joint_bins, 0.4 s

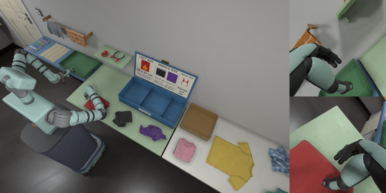R joints 44 27 -56 95 84 -82 -4, 386 -14 52, 0 -18 -98, 1 98 -18, 44, tips 13 11 104, 18 67 105, 3 68 105. L joints 94 65 -126 132 147 89 -75, 471 220 202, 50 0 -86, -86 0 -50, 43, tips 13 -11 104, 18 -67 105, 4 -68 105. Torso joints 323. Base. Camera -81 -924 1385, 48 28 -83, 51 -86 1

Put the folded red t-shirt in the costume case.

127 126 127 124 126 130 125 140 128 128 128 128 128 128 128 128 128 128 128 128 128 128 128 128 137 128 128 128 128 128 128 128 128 128 128 128 128 128
